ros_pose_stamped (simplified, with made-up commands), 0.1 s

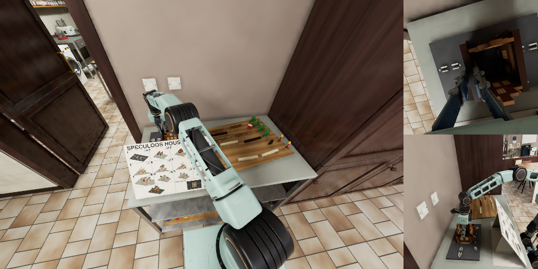R 711 277 120, 18 0 -98, 2 -100 0, 14. Base. Camera 0 122 743, 71 -11 -70, -16 -99 0
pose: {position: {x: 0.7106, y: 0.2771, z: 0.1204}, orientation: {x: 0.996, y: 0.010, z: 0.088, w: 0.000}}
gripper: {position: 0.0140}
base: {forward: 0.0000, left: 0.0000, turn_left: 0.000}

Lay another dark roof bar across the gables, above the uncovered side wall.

pose: {position: {x: 0.7106, y: 0.2772, z: 0.1191}, orientation: {x: 0.996, y: 0.005, z: 0.088, w: 0.001}}
gripper: {position: 0.0272}
base: {forward: 0.0000, left: 0.0002, turn_left: 0.000}
